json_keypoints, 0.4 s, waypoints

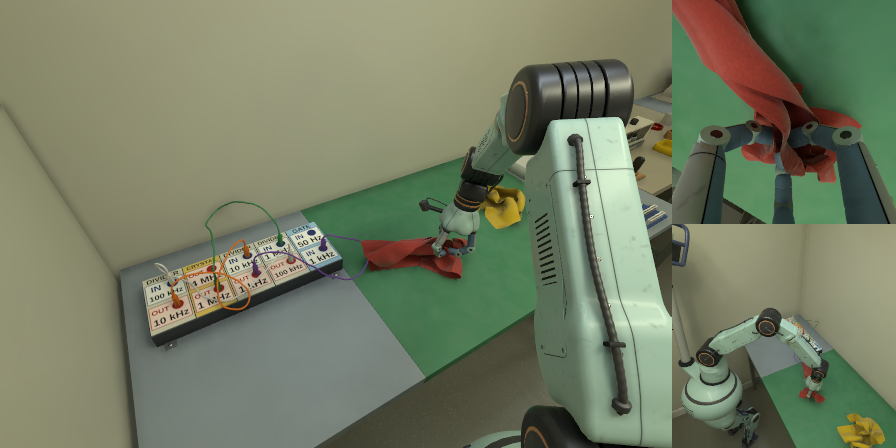R 253 -463 34, 5 14 -99, -32 -94 -14, 7, tips 0 -15 134, 10 5 131, -8 3 129. Base. Camera 136 206 671, 43 -62 -66, -81 -58 1
{"arm": {"points": [247.9, -479.0, 152.7, 257.6, -450.0, 35.9, 249.1, -475.1, 32.1], "thumb": [0.0, -15.3, 134.0], "index": [9.5, 4.7, 131.5], "middle": [-7.6, 3.5, 128.9]}, "base": [0.0, 0.0, 0.000]}

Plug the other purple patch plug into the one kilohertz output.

{"arm": {"points": [241.9, -484.9, 154.2, 250.3, -459.1, 36.8, 244.0, -477.9, 34.0], "thumb": [0.0, 1.7, 121.0], "index": [-9.7, -5.7, 115.9], "middle": [7.0, -4.2, 118.4]}, "base": [0.1, -0.1, 0.000]}
